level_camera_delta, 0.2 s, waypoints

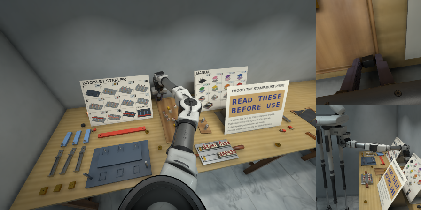R 6 592 695, -2 99 14, -98 1 -22, 28. Base. Camera 1419, 0 69 73, 100 0 0

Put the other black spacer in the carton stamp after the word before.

R501499500500500501474 B500500500
